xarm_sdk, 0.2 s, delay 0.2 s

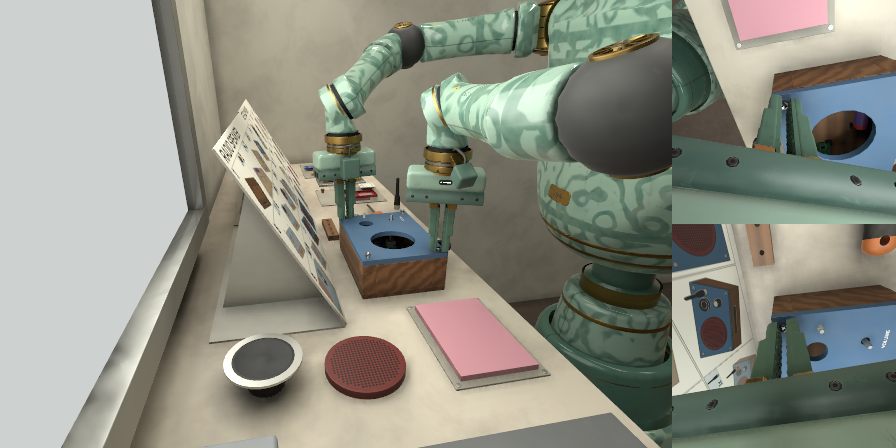R 516 -94 883, -1 1 -100, -97 -25 1, 7. L 375 65 883, 1 -1 -100, 96 -26 1, 7. Base. Camera 556 629 1145, -3 -93 -37, -100 4 -3
right.set_servo_cartesian([516.3, -93.7, 883.3, 179.5, 0.8, -75.3])
right.set_gripper_position(55)
left.set_servo_cartesian([375.3, 65.2, 882.6, 179.4, 0.1, 74.7])
left.set_gripper_position(57)
base.move(0.0, 0.0, 0.0)

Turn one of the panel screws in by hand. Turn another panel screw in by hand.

right.set_servo_cartesian([516.8, -95.9, 882.7, 179.5, 0.4, -74.9])
right.set_gripper_position(2)
left.set_servo_cartesian([375.4, 66.4, 882.1, 179.3, 0.1, 74.5])
left.set_gripper_position(0)
base.move(-0.1, 0.0, 0.0)
